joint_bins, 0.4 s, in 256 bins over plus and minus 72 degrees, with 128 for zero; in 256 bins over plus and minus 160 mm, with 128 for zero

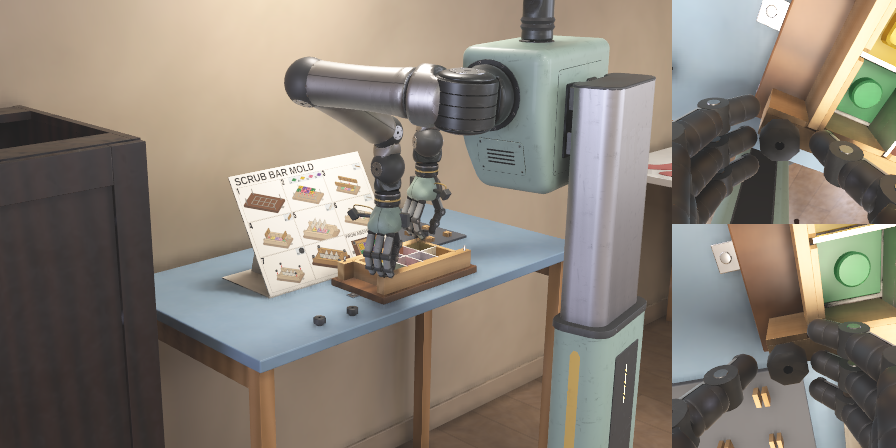R joints 86 52 -108 105 -69 -10 69, 484 -291 922, 3 -1 -100, 30 96 0, 35, tips 0 -27 145, 23 24 147, 0 26 147, -23 24 147. L joints 94 6 -119 107 -62 -4 -73, 397 5 922, -1 2 -100, 14 -99 -2, 35, tips 0 27 145, 23 -24 146, 0 -26 147, -23 -24 146. Torso joints 847. Base. Camera -780 1721 1638, 59 -76 -28, -79 -61 -1

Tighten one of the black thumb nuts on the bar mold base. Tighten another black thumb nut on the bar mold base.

135 127 118 128 134 133 41 70 128 128 128 128 128 128 128 128 128 128 128 128 121 133 136 127 120 124 210 69 128 128 128 128 128 128 128 128 128 128 128 128 128 128 128 128
